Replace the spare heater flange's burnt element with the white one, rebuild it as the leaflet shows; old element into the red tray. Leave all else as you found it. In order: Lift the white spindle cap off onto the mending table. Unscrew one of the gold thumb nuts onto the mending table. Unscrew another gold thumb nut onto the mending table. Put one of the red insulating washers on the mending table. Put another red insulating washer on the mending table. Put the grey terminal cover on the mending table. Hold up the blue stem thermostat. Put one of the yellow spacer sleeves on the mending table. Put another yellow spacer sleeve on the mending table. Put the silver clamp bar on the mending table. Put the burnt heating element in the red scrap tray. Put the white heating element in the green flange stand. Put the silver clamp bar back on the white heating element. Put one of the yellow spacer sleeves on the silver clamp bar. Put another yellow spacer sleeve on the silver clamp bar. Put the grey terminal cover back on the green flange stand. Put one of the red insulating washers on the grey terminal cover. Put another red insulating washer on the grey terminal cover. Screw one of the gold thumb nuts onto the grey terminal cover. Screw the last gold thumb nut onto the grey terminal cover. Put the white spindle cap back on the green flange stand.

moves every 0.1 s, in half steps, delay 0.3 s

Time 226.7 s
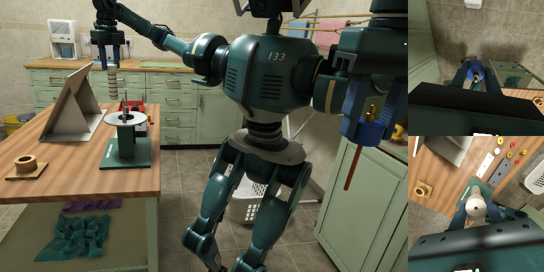C523 R418538500500600500560500580043e462513553 L550528330500600500400500503039e619494350

B492496460
B495497473
B498498487
B500499492
B500498483
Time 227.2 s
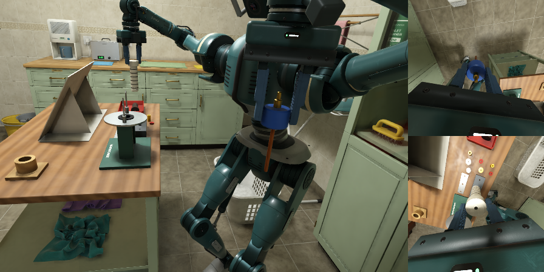C523 R429538530500600500574500568043e481513574 L528528340500600500402500521039e599494346

B500496468
B500494454
B500492442
B500491434
B500490428
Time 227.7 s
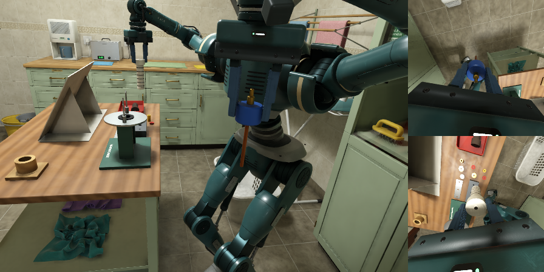C523 R434538543500600500580500560043e490513582 L515528344500600500405500530039e587494344

B500490427
B499490428
B499491433
B500492440
B500494451
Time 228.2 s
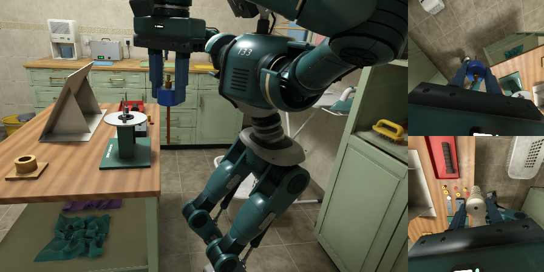C523 R455538577500600500593500538043e519513600 L481528364500600500416500554039e551494345

B500496464
B500497478
B500499491
hold
hold
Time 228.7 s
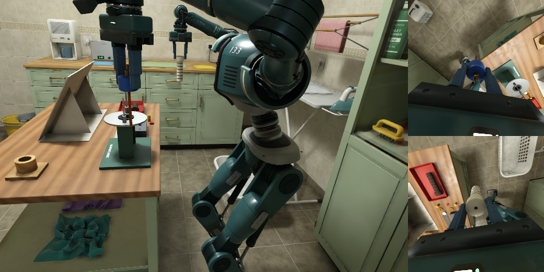C523 R473538595500600500598500522043e540513607 L463528380500600500426500567039e528494350

hold
hold
hold
R499500498
R498504494
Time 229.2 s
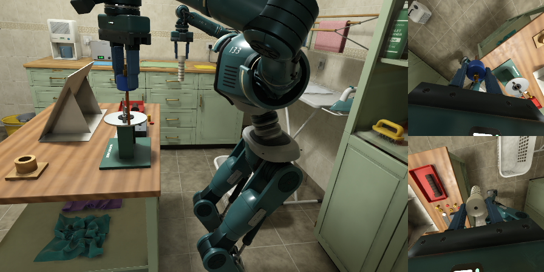C523 R473538595500600500598500521043e540513607 L463528380500600500426500567039e528494350

R494510487e489516504
R490514482500502500500e483524505
R486516475e477526505
R484516469e472524505
R482516464e466526505
